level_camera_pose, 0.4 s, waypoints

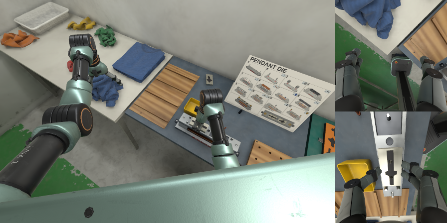R 166 702 329, 0 100 -1, -52 -1 -85, 40, tips 0 -29 145, 12 28 146, -12 28 146. L -318 589 497, 0 100 0, 99 0 14, 126, tips 0 75 145, 12 -74 147, -12 -74 147. Base. Camera 807, 0 87 50, 100 0 0
R542675332500600499448499415040t500500500i500500500m500500500 L420647374500600500599500514126t500500500i500500500m500500500 B500500500

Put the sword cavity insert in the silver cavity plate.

R542676332500600499448499415025t500525491i500480494m500480494
